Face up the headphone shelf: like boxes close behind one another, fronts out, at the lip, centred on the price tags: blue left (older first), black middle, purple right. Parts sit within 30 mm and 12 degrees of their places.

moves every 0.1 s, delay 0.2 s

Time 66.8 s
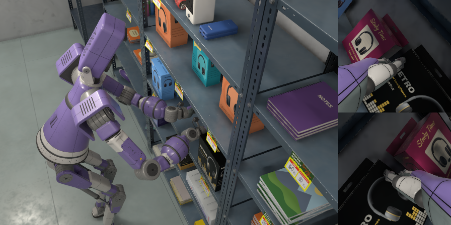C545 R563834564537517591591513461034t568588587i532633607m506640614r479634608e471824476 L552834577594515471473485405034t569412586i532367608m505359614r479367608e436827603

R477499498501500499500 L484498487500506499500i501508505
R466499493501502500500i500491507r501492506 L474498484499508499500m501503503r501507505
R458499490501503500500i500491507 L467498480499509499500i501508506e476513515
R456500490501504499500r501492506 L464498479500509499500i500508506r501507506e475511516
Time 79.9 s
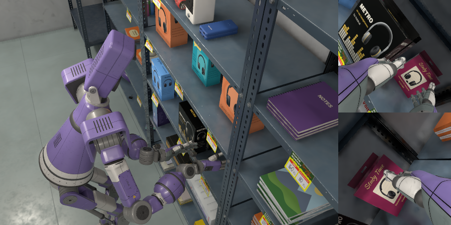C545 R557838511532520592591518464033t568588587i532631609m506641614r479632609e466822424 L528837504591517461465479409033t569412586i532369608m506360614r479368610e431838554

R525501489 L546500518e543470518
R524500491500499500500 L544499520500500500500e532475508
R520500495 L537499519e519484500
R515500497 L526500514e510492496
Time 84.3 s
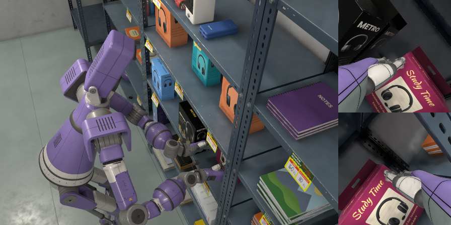C545 R558836496539520590588519457033t568588587i532632608m506640615r479633609e460818417 L552836506586518452456479413033t569412586i532369608m506360615r479368609e453824562

R499501502501498500500 L499501497
R502501498500499500500r501492505 L498500502499502500500
R505500494500501500500m499500500 L497500507499500500500m499502502
R506500491500502499500m500501499r501495503 L495500509500499500500m499500500r500504503
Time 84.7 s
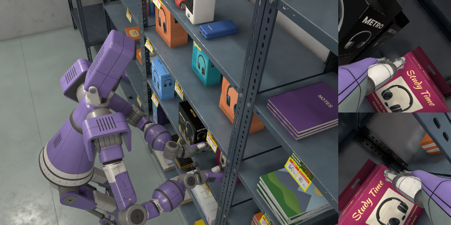C545 R558838495539520590588519457032t568588587i533630609m506639615r479631610e460819417 L552837506586517452455479413032t569412586i532370609m506361615r479369610e451825563

R504500492i500498501r500499501 L496500507i500502502m500498498r500500501
Ri500505497r499505497 Li500496497m500497498r499495497
R501500499i500507495r499507496 L500501501500500500500i500494496
Ri500506496 Li500494496r500496497
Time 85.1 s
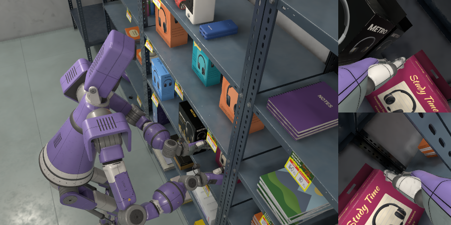C545 R560838492541520589588518455029t568588587i532623613m506640615r480626614e459819417 L551837509586518453457479412029t569412586i532375613m505361616r479373613e450826565

hold
Ri500502499e504493496 Lr500499499
hold
R498500499e503492495 L499500500
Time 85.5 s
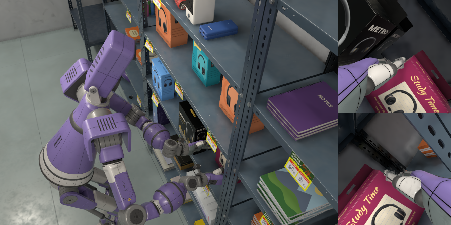C545 R560838492541520589588518455033t568588587i533630609m506640614r479632610e460818416 L551837510586518453457479412033t569412586i532369609m505359615r479368610e450826565

R488500496e492496492 L492500499500499500500e500500505
R477500492e479502491 L483499497e498502506
R467501494e467508493 L472500492500498500500e491508504
R462499500500500500500e465509496 L464500488e485512500
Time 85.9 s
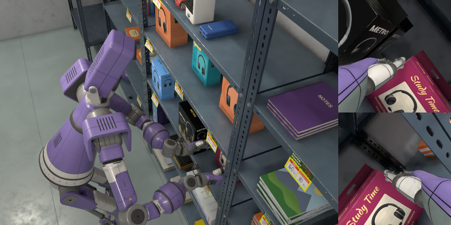C545 R557838491541520589588518455033t568588587i532632608m506640614r479632610e456816413 L549837510587518454457479412033t569412586i532369609m505359615r479368609e450826566

R460500511 L457501486501498500500e482514498
R461500522 L453500487
R463500530 L452501492500499501500e467522496
R465500533 L453501500500499501500e456525496
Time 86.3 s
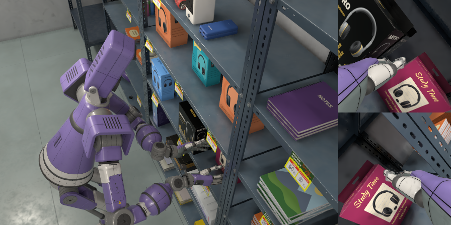C545 R541838494541521589587518455033t568588587i532632608m506640614r479632610e442821415 L532837505588518456460480411033t569412586i532369609m505359615r479368609e442832567

R465500536 L457500514500498500500e458520508
R465500538 L462500528501498499500e465511524
R466500539 L467500538e470504535
R467500538 L470501543500499500500e464503536
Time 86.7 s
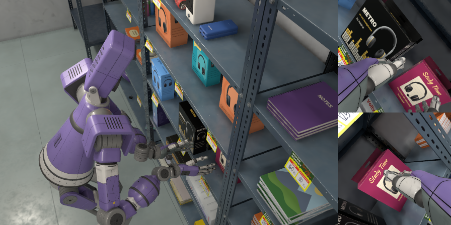C545 R527838509541521589587518455033t568588587i532631608m506640614r479632610e434831424 L513838509589519458462480410033t569412586i532369609m505359615r479368609e426840571

R467500537 L473500545e453504529
R468500536 L474500545500499500500e445503522
R469499536 L475500546501498500500e442499518
R470500536e478509532 L476501546e446493520
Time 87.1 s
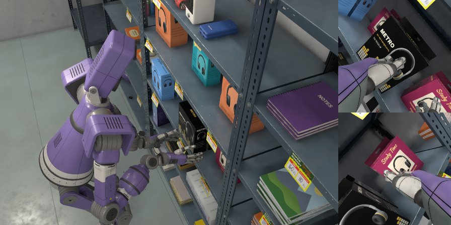C545 R514838525541520589587518455033t568588587i532631608m506640614r479632610e424839439 L502838528589520459463480409033t569412586i532369609m505359615r479368609e408841585

R470501537e484507529 L476500546e448488520
R471500538e495506524 L476500547500498499500e447484517
R472500538e505506521 L475500547e447481513
R472500538e500505525 L475501547500498500500e449478511
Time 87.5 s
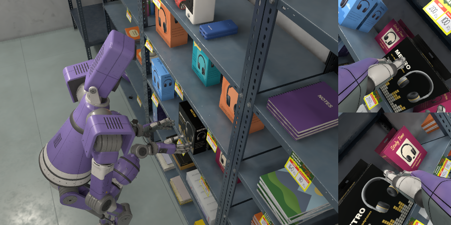C545 R502838541541521589587518455033t568588587i532631608m506640614r479632610e418842452 L492838548590520460464481409033t569412586i532369609m505359615r479368609e385837594

R473500538e497505528 L476501546e453476509
R473500539e507505527 L476500547500498500500e455473507
R474501538e519506525 L476500546e458472503
R474500537e524505527 L476500546501498500500e460472498
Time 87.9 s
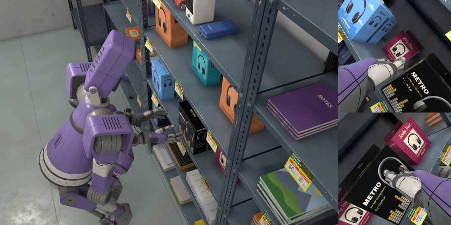C545 R491838558541520589587518455033t568588587i532631608m506640614r479632610e420844463 L483838568590520462466481408033t569412586i532369609m505359615r479368609e365826600

R474500537e523504530 L477500546e464475492
R475500536e519501532 L478500544e468480486
R481500528e515500527 L482500535500498500500e477487485
R486500521e513499521 L486500526e484492487
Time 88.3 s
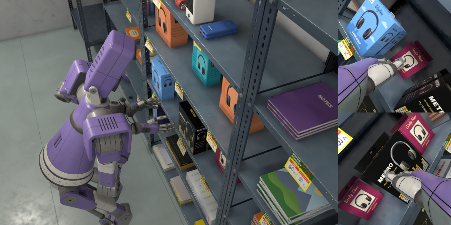C545 R480838574542520589587518455033t568588587i532631608m506640614r479632610e429846475 L474838588591521463467481408033t569412586i532369609m505359615r479368609e350815599

R492501511e508499512 L493500515
Re503499504
R500500500500500500500 L500500501
hold
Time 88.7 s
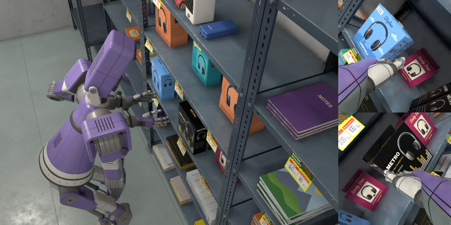C545 R475838582542520589587518455033t568588587i532631608m506640614r479632610e433845480 L469838597591521464468481407033t569412586i532369609m505359615r479368609e345812596

R500500500
hold
B495505501
B487512502
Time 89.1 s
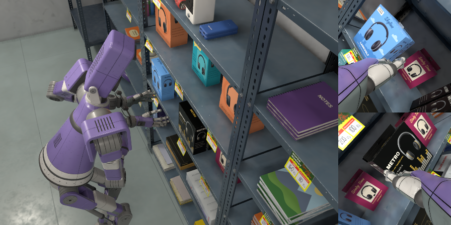C545 R476838582542520589587518455033t568588587i532631608m506640614r479632610e433845481 L469838597591521465468481407033t569412586i532369609m505359615r479368609e345812596

B481517503
B483516503
B490509502
hold
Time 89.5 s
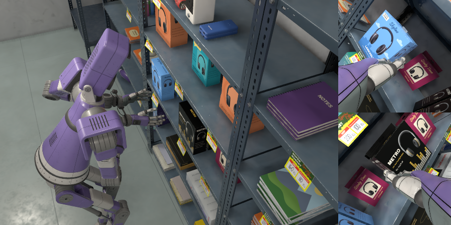C545 R466838586541520589588518456033t568588587i532631608m506640614r479632610e425845484 L460838601592520465469481407033t569412586i532369609m505359615r479368609e337813599

hold
hold
hold
hold
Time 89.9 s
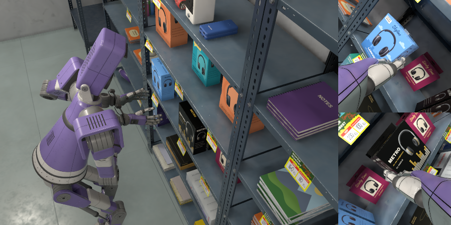C545 R466838586541520589588518456033t568588587i532631608m506640614r479632610e424845484 L460838601592521466469481407033t569412586i532369609m505359615r479368609e336813599

hold
hold
R511500507e517499508 L512500504e511508506
R523500515499500501500e536497516 L525499509500500501500e523517511
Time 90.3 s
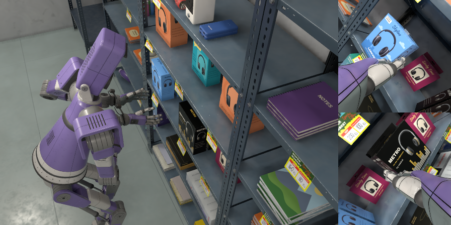C545 R466838586541520589588518456033t568588587i532631608m506640614r479632610e424845484 L460838601592521466469481407033t569412586i532369609m505359615r479368609e336813599

R536500522e550492523 L539499513e535524515
R544499526499501502500e556486526 L547499515499499502500e545525519
R546499527499501502500e556480527 L549499516499499502500
R546499527498500502500e554475526 L550499516499500502500
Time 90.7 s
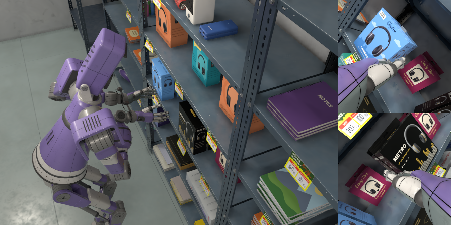C545 R480838594541521589587519455033t568588587i532631608m506640614r479632610e443842492 L475838605591522466470480407033t569412586i532369609m505359615r479368609e350822604

R548499527498500502500e551470524 L551498518499500502500
R550499526498500502500e547466524 L551498519500499502500
R548499525498500502500e541463522 L549499520500499502500
R548499523498501502500e534463522 L548499521499499502500
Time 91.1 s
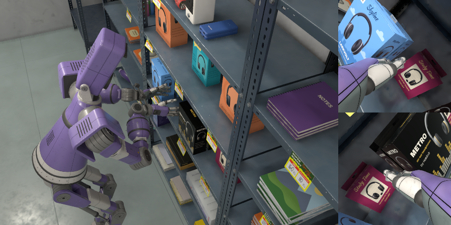C545 R501838604541524588586521454033t568588587i532631608m506640614r479632610e465830501 L497837612591523466471479407033t569412586i532369609m505359615r479368609e372826613

R548499522e522469521 L546498522499500502500
R547500520499500502500e511477520 L544499521500500502500
R538499515e504483516 L535499518
R527499510499500501500e501488512 L525500514500499501500
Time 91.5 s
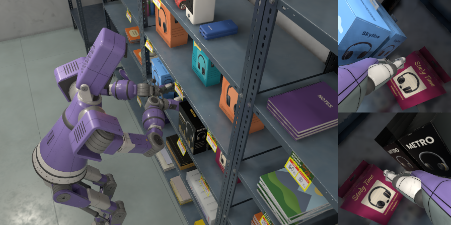C545 R522837613541526587585522453033t568588587i532631608m506640614r479632610e476816510 L518837619590526466471477407033t569412586i532369609m505359615r479368609e393825616

R514500505 L513500508
hold
hold
hold
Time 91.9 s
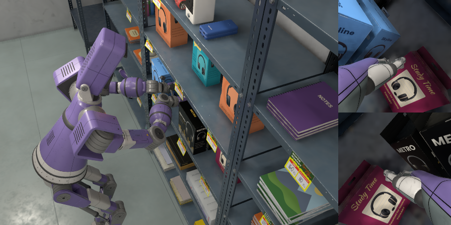C545 R530837615541527587585523453033t568588587i532631608m506640614r479632610e477813514 L525837623590526466472477407033t569412586i532369609m505359615r479368609e400824617

hold
hold
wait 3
R509501502 L507501505
R519501504500500499500 L514501511500500499500
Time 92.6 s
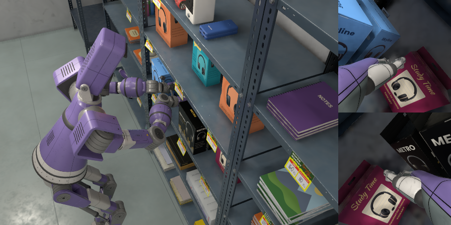C545 R530837615541527587585523453033t568588587i532631608m506640614r479632610e476813514 L524837623590526467472477407033t569412586i532369609m505359615r479368609e400824616

R525500506 L519501516
R524500507 L520500518
R519499507 L519500515
R513500506 L516500510
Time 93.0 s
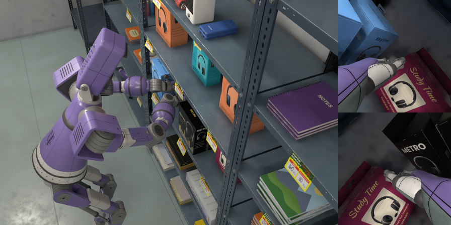C545 R539837617541527587585522453033t568588587i532631608m506640614r479632610e476809518 L532837628591525466472477407033t569412586i532369609m505359615r479368609e407822616

R504500507501499500500 L511500502500501500500
R496500509501498500500 L506499494500503500500
R494500508501497500500 L503499491499503500500
R494499508 L502498491499502499500
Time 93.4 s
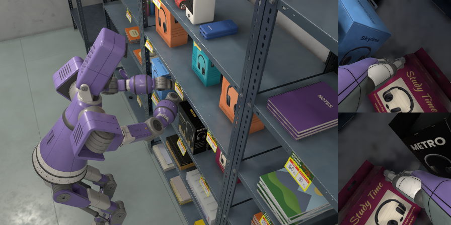C545 R542837620540526588586522454033t568588587i532632608m506640614r479632610e474807523 L537837629590525464470477408033t569412586i532368608m505359615r479368609e412820616

R496498506501498501500i500498501r500498501 L502499492
R496497504i500496503 L502498494i500504503
R497494503i499495504r500495503 L503495495i500506504m501503502r501505504
R497492504i500494504r500494504 L502492496
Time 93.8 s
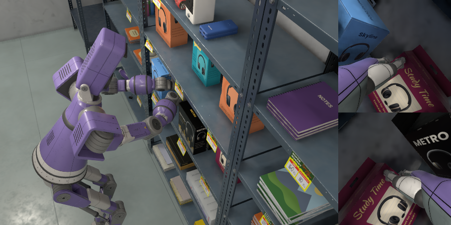C545 R541837622539526589586523455036t568588587i532635605m506642613r479636606e473807523 L537837628590525464469476408036t569412586i532365605m505357613r478364606e412821616

R497489504i500493505m500497502 L502490496i500507504m501504502r501506505
R496490504i500493505m500497503r500493505e505496498 L502490496i500507505r501506505
R496493504i500493506e505496499 Lm501504502r501507505
Ri500492506m500497503r501493505 Li501507505m501503503r501507505
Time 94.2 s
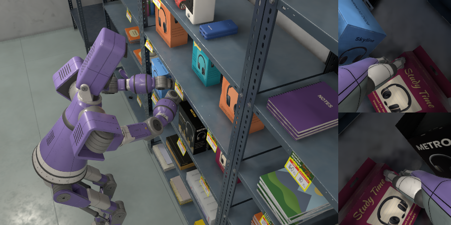C545 R541834621539526588586523455035t568588587i532634606m505642613r478634607e474806522 L537833628590525464470476408034t569412586i532367606m506359613r479365607e412820617

Rr501493506 Li500507506r501507506
Ri500491506 Lm500503503r501507506
Rr501493506 Li500507506
Ri501491506 L502499494499503499500i500508506r501508506
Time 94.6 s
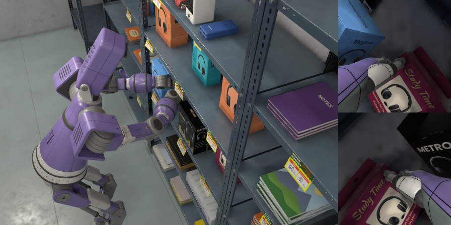C545 R541834621539526588586523455034t568588587i532633607m505641615r479633609e475806522 L537833629590525465470477407034t569412586i532367607m506359614r479366608e412819617

Le500494505
Ri501491507r501493505 Lr500509506e501489509
Rm501498501 L503499493i500508505e501486512
Li500509505e501485512
R492497504i500490507m500498500r501492505 L500499492e498487511
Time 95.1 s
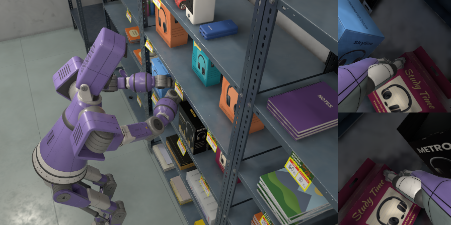C545 R541834621540526588586523454034t568588587i532632607m506640615r479633609e475806522 L537833629590526464470476408033t569412586i532368608m506360615r479367609e412816620

R482497500501498500500e505507490 L490499487499504499500i500508505r501508505e488493509
R470498494501499500500e507513482 L478500480499505499500r501508505e476499507
R457498488501499500500e505519478 L465499474499506499500e464501507
R449498484501500500500m500500501e500522478 L458499471499506499500i500508506m500501501e458499506
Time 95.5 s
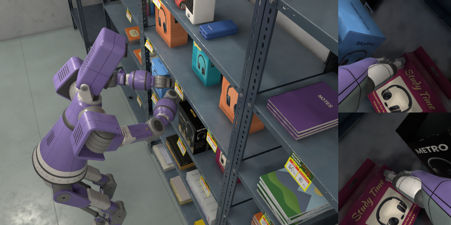C545 R538834619541527587585523453033t568588587i532632608m506639615r479632609e477809518 L533833627590526464470476408032t569412586i532369608m505360615r479368609e407813625

R445498482501500500500i500490506e495522480 L454499470499507498500e455494508
R445498483502500500500e491521485 L454499470499507498500m501501500e456490507
R446499483502501500500m500501500e488519489 L455499470499507499500e457488505
R445500483501501500500e486518492 L454500470498508499500e457487503
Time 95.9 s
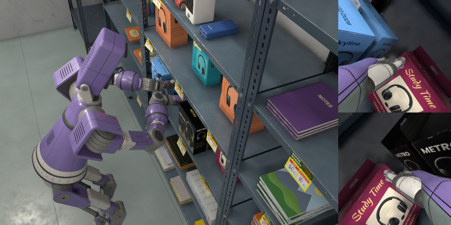C545 R518833611544527586583522450033t568588587i532631608m506640615r479632609e475818509 L514833619588526460466477409033t569412586i532369608m505360615r479368609e388811628

R445498482501501500500r500493506e484517494 L453500470498508499500e457483501
R445499482501501500500e481516496 L452500470498508499500m500501501e458479500
R447499482502502500500e476517497 L455498470499508499500m500500501e462477499
R451499482502502500500i499490507e476517497 L459499470499509499500i500509507e465480497
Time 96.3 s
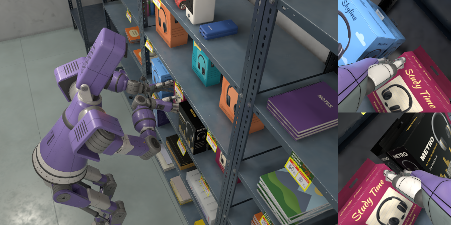C545 R497833603550527583580522445034t568588587i532632608m506641615r479633609e468826507 L494833611586526455461477411033t569412586i532368608m506360614r479368609e370804630

R457499482501501500500r501491506e475517495 L464499469499508499500r501508506e468487492
R465498481501501500500i500489508e474518491 L471499469498508499500e474494489
R476498481502501500500e478516486 L481499469498507499500i500511507e483500491
R485499479502500500500i500488508m500499500e486514482 L490499467498507499500m499502501e493506493
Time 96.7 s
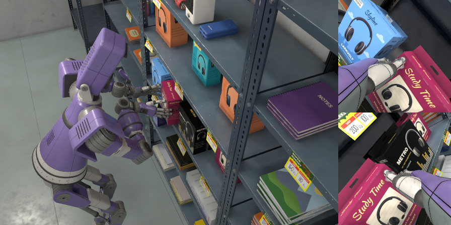C545 R479833594555527579577522440034t568588587i532632607m506641615r479633609e457833505 L476833602583526450455477414034t569412586i532367607m506359614r479367608e357798628

R495499473501500500500e490514473 L500499461i500512508e503516493
R504499467r501490506e488516464 L508499455499506499500r501509507
R511499461502499500500i500488508e486517453 L515498449i500512508
R515499458e484515448 L518498446r502510507
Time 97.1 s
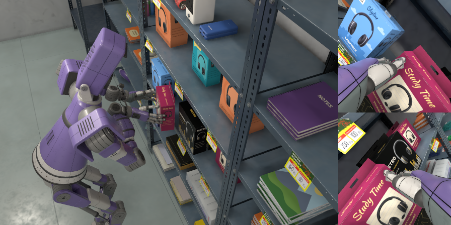C545 R474833582558527577574522436033t568588587i532632608m506640614r479633609e451839494 L472833590580526447452477416034t569412586i532367607m506359614r479367609e357804625

R516499459502496500500i500488508e491509446 L519498446498503499500i500513508
R516499462501493500500e497504444 L517499448498500499500
R514499466501488500500i500487508e505497441 L514499452498495499500i500513508r501510507
R512499471502484500500r501490507e516489439 L510499456498491499500
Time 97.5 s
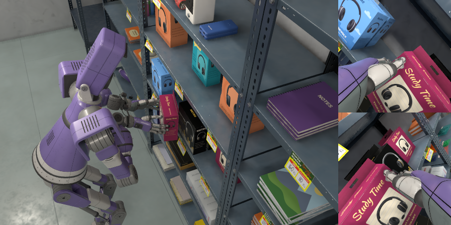C545 R480833563558527577574523437034t568588587i532632608m506641614r479633608e445844473 L478833571580526447451477416033t569412586i532368608m505360614r479367609e366824613

R508499477502481500500e525480440 L506498461499487499500
R504499483502479500500e526475445 L503499467499486499500i500513509m500501501
R501499489502481501500i501486508e517477455 L502499474498488499500
R499499493501483501500e508482464 L502500479498490499500i500514509r501511507
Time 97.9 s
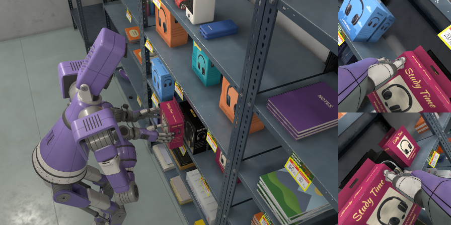C545 R484833550542526587585522452034t568588587i532632608m506641614r479633609e452837448 L480833557589526464469477408033t569412586i532368608m505360614r479367609e370840586

R499499495501484501500i500486509r502489508e504482468 L503499481498491498500
R500500495502485501500e503481470 L504500481499492499500
R501499494502485501500i500486509e503480472 L506499480499493499500
R501499493501486501500e503480473 L507500479499493499500r501510506
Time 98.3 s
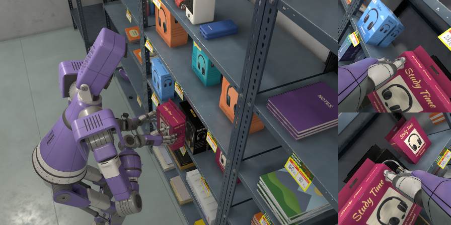C545 R485833545524527593592522469033t568588587i533632607m506641614r479633609e453829434 L480833552595525481487477404033t569412586i532369608m506360615r479368609e372844569

R502498489502488501500e501478473 L509500477499495498500e519503478
R503498486502490501500e499476473 L512499474499497498500e525503488
R504499484502492501500i499486509r501488508e497477475 L513499473498499499500i500514509e529503493
R505499483502493501500i499485510e495478477 L514499472498500499500e529502495
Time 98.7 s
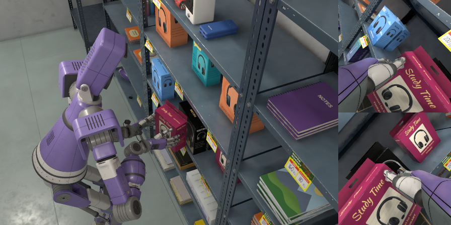C545 R488833539512527596596522482033t568588587i533632608m506640614r479633609e453820423 L481833545597525494500478403033t569412586i532369608m506360615r479368609e379845558

R504499483r500488507e492480480 L514499472499502499500e529501498
R505498482e490482481 L516499472e530500500
R508499478501499501500e486482481 L519499469499506499500r501510507e534499502
R511499473501501501500r501489507e482482481 L524499464499508499500i499514509m501500500e540497503
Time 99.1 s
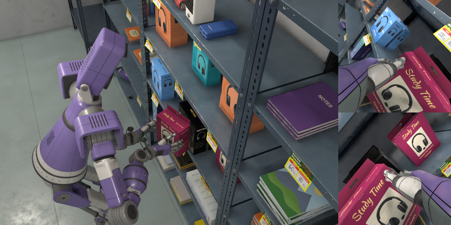C545 R492833530508526596596522486033t568588587i532631608m506640614r479632609e449811413 L485833536597525499505477403033t569412586i533368608m506360615r479368609e390845555

R515499467502503501500e475482481 L528499458499510499500m500500499e548493503
R519499462502504501500r501490507e468485483 L532500453499512499500m500501500e552489502
R521499460502504501500e466489487 L534499451499513499500i499515509m500501500e553485499
R523498460502505501500e468493491 L535499452499513499500m500500501e546483492
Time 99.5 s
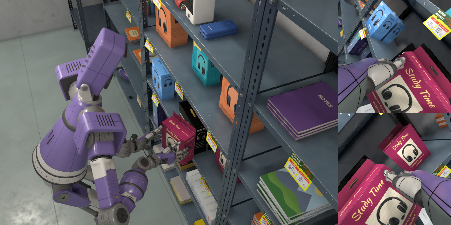C545 R499833515514527595595522480033t568588587i532631609m506640614r479632609e438804406 L493833521596525492498477403033t569412586i532368608m506360614r479367609e409843554

R525498466502505501500i500485509e478498496 L536499457499512499500e540482491
R528498473502505500500 L539498463499512499500e536481492
R532498483502505500500 L542498472499513499500e535479499
R536498491501505500500i500486508e518506505 L546498480498513499500e536477505
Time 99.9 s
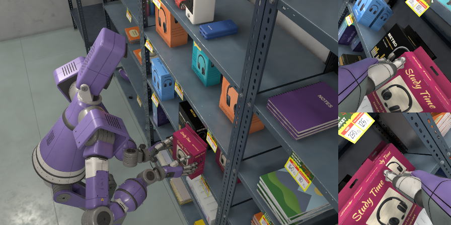C545 R511833496525527593592523469033t568588587i532631609m506640614r479632610e428802404 L506833503595525481487477404033t569412586i532369608m506359615r479368609e426835549

R541499498501505500500 L551498486498513500500r501510507e537475509
R540500502502505500500r501490507 L550499490499512500500e531478507
R532501505502503500500 L540500492499510499500e521483504
R522503506501501500500 L529503493498509499500e515486503
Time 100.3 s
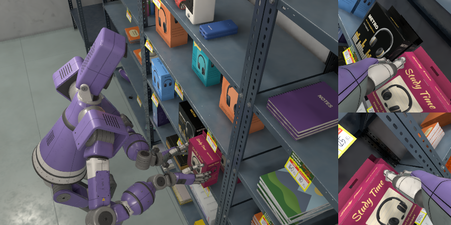C545 R528833489536527589588522458033t568588587i532631609m506640614r479632610e436806407 L524833497592526469475477406033t569412586i532369608m506360615r479368609e440826550

R509505507501499500500 L515505493e507492502
R500507508i500487508r502491506 L506506493
R496506508 L501505492
R497504506 L501502493
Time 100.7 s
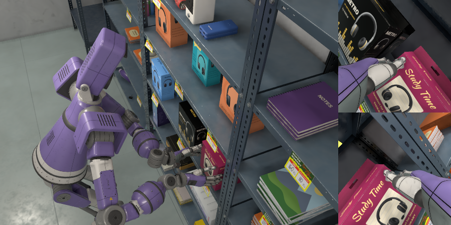C545 R537836488541527587585522453033t568588587i532630609m506640614r479632610e440809410 L534836496590526464470477408033t569412586i532369609m506360615r479368610e443823551

R499501503501498500500 L500500497499503499500r501509506
R502500500501499500500i500488508 L499500503500501499500
R504500495500500500500 L497500507500500500500
R505500493500500500500i499492505r500495503 L496500509500500500500i499508505r500504503
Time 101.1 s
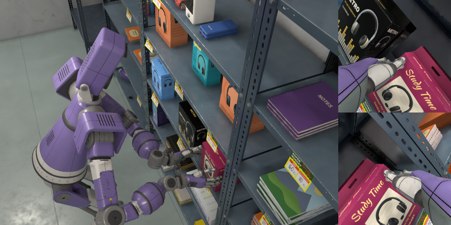C545 R538837487542526587585522452032t568588587i533628610m506640614r480630611e439810410 L533837497590526464469477408031t569412586i532372611m506360615r479371612e443824552

R503500496i499496502r500499500 L498500506499500500500i500504502r501500500
Ri500501500r499506496 Li500499500r499493495
Ri500504498r499508495 L500500500500500500500i501492495r499492494
Ri500508495r499507495 Li501490494
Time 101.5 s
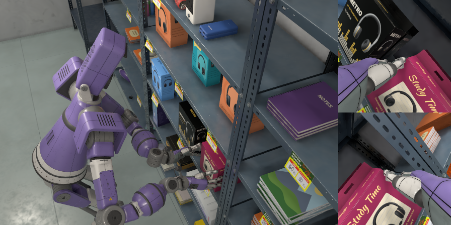C545 R539837484543526586585522451028t568588587i532620615m506640614r480624615e440810410 L532837500590526465470477407027t569412586i532381616m506360615r480376615e442825554

R500499500i500508494 Li500491494
R497499499i500509493m500503498r499503497 L498500500i500493495m500497497r500496497
R488500495i501511490m500509492r499509493 L494500500i501490491m500491492r499491492
R478500491i502514487m500514486r498513487 L487500499i502487487m500486486r498486487
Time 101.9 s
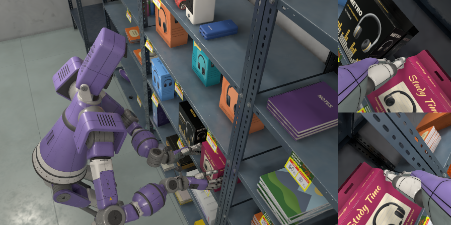C545 R539837484542526587585522452032t568588587i532629610m506640614r479632609e439809409 L532837500590526465470477407032t569412586i532370609m506360615r479368609e442825554

R467500488i502513487m500513486r498513486 L477499496i502488487m500487486r498487487e493508505
R461500487r499507491 L468499492i501492491e490510504
R459500488 L461500489e486512501
R461499490 L458500486e482513496
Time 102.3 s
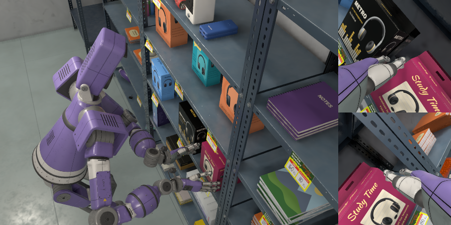C545 R528837481542527587585522452047t568588587i534645595m506655600r477645597e426808407 L525837499590526465470477407047t569412586i534356596m506345600r477353595e439828556

R464500491m500501499 L458501485e474517491
R470500493 L462501486e469518487
R477500495 L469500489e469516487
R484500497 L478500493e476511489
